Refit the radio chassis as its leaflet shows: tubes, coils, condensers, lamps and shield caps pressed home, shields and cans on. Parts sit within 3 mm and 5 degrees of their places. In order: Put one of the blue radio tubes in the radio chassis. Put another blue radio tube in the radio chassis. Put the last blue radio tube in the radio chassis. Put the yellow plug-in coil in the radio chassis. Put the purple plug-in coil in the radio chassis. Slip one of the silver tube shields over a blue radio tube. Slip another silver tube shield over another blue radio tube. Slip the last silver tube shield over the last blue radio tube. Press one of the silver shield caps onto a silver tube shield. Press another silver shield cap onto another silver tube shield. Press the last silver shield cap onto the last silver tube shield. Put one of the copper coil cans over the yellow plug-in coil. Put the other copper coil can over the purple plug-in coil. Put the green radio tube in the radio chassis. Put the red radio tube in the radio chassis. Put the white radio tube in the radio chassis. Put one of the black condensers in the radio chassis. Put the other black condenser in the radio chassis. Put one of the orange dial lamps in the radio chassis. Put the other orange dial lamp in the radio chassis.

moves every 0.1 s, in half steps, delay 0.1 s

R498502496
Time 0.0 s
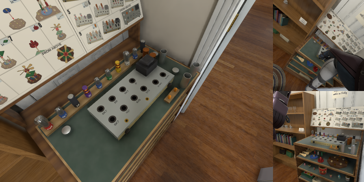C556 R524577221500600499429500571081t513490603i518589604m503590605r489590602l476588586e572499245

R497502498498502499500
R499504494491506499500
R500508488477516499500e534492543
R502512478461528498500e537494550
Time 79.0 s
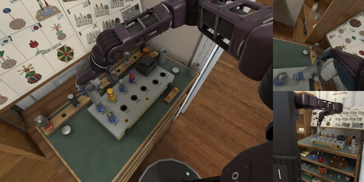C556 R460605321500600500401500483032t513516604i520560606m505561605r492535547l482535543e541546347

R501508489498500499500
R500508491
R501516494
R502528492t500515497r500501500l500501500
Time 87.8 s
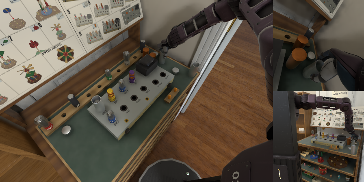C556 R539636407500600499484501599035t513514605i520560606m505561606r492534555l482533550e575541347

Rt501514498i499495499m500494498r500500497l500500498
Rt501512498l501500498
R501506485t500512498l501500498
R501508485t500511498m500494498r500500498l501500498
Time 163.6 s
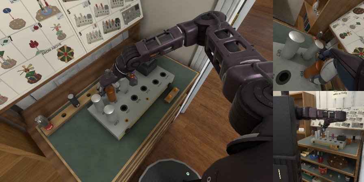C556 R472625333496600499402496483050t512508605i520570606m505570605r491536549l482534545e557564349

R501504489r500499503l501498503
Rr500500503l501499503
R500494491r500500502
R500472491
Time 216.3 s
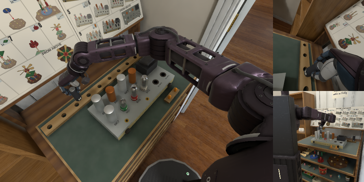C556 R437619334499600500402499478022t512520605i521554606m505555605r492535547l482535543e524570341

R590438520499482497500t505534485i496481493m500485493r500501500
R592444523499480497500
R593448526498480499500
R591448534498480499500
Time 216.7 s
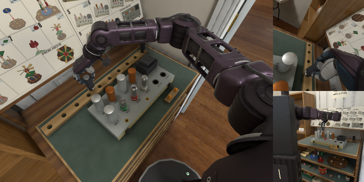C556 R455607340499600500406500465022t513521605i520555606m506555605r492536547l482535543e541564347

R587448541499478497500
R585450549501476498500
R583456552500476500500
R586466552498478499500
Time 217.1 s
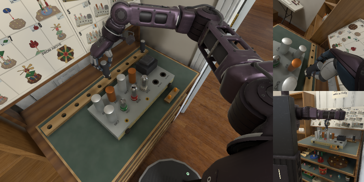C556 R473598350499600501413500451022t513521605i520555606m506555605r492536547l482535543e556560349

R592476548499478497500
R598492538499478497500
R605506526500478500500
R607518513500478500500
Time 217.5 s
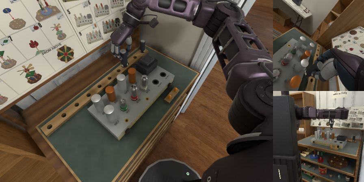C556 R493595359499600500421500439022t513521605i520555606m506555605r492536547l482535543e570557348

R605530503499480497500
R601542499499482497500e564488483
R594554495501484498500e559494480
R581562490500486500500
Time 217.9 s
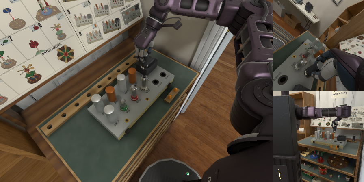C556 R514603359499600500430500429022t513521605i520555606m506555605r492536547l482535543e585554343

R561566488498488499500
R542562489499490497500t504530488i497482493m499486494
R524548490t503526491i498484494m499488495r500501499
R512530491t503529488i497482493m499487494
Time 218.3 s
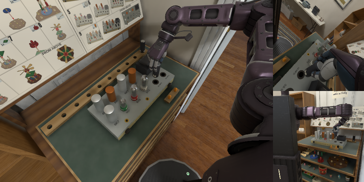C556 R524615358499600500435500424022t513521605i520555606m506555605r492536547l482535543e590553341

Rt503525492i498485495m499489496
R500504496m499489495
hold
Rt503525491
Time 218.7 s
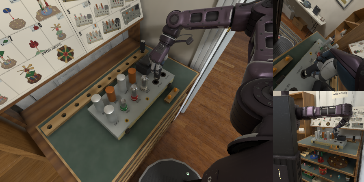C556 R525617358500600500435500424022t512520605i522554606m505555605r492536547l482535543e591552341

hold
hold
R495500493
R494502494500498500500
hold
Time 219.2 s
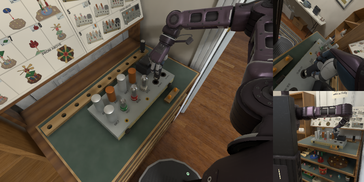C556 R524617358500600500435500424022t512521605i522554606m505555605r492536547l482535543e590553341

hold
hold
R497510494
R497522494499500497500
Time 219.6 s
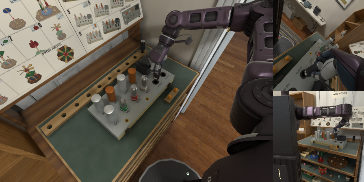C556 R524617358499600500435500424022t512521605i522554606m505555605r492536547l482535543e590553341

R498526495
R497524496
R498520495
R498518495
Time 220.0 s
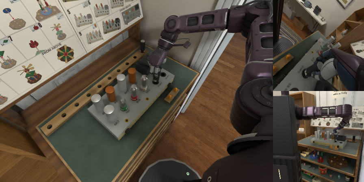C556 R524622358500600500436500424022t512521605i522554606m505555605r492536547l482535543e589554342

R498516495
R497518496
R497520496
R498520495
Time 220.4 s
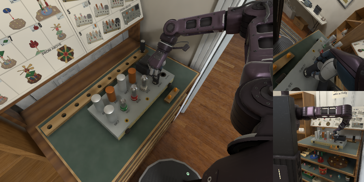C556 R524625358500600500435500424022t512520604i522554606m505555605r492536547l482535543e587554342

R498522495t505529490i496484494m500489496
R497526496t505532487i496482493m500487495
R497524496t504535485m500485493
hold
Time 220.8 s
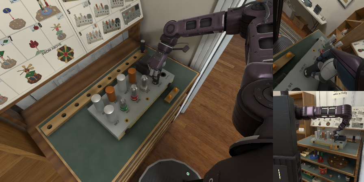C556 R524626358499600500435500424021t512520604i522553605m506554604r492536547l482535543e587554342

R498524495497500496500m499485494
R498522495
R498508495
R497494496
R497492496
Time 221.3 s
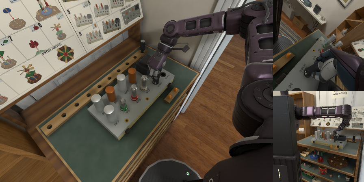C556 R524626358501600499435500424021t512520604i522553605m506555605r492536547l482535543e587554342

hold
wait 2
Rt502518495i497490497m499492497
Rt500501500i500500501m500499500
Rt500498500i500502500m500502500
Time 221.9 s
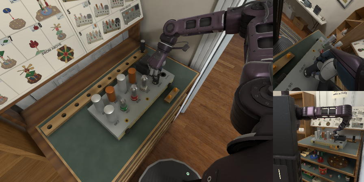C556 R524625358501600499435500424022t512520604i522554606m506555605r492536547l482535543e587554342

R498498495t500497500i500504500m500504500
Rt500492499i500511498m500510499r500499501l500500501
R498502495t500491500i499512499m500510500r500497503l500500503
Rt500495500i499507500r500499504l500499502
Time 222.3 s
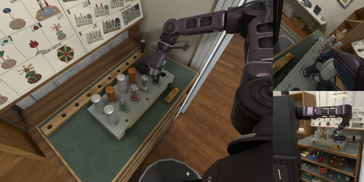C556 R524625358500600499435500424036t512514604i522562605m506563605r492536547l481535543e588554342

Rt500499500m500502500r500499503l501498504
Rt500501500i499499500r500500505l500499503
R498502495500500500500t500501500
Rr500500504l500500501
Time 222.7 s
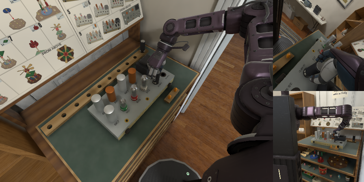C556 R524625358501600499435500424043t512511604i520566605m506567605r492534553l482533548e587554342

R498502495l501499502
R498492495
R498472495
R496456503500508500500
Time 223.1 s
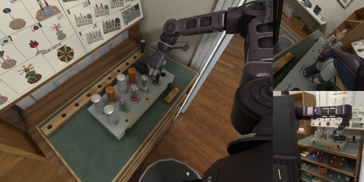C556 R524624358500600499435500424043t512511604i520566605m506567605r492534556l482532550e588554342

R493448517500522500500
R488454530499532497500
R486468538499536497500
R486482542500538500500
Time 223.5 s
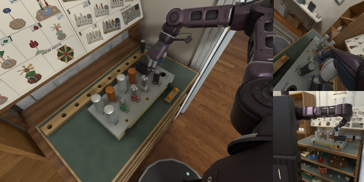C556 R522614363501600499424500435043t512511604i520566605m506567605r492534556l482532550e590552341

R487492541500540500500
R489498537501540498500
R490500535501538498500
R490502535500538500500
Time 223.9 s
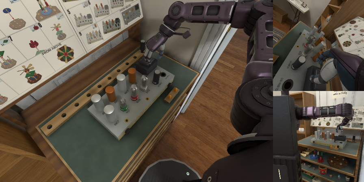C556 R520612372500600499409500459043t512511604i520566605m506567605r492534556l482532550e590552341

R491504534500538500500
R490504531501538498500
R491504529501540498500
R491506529501540498500
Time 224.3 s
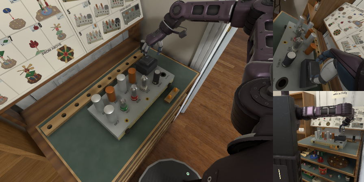C556 R519612380500600499401500485043t512511604i520566605m506567605r492534556l482532550e590551341

R491506529500538500500
R489506528500538500500
R490506526501538498500
R491506525501538498500
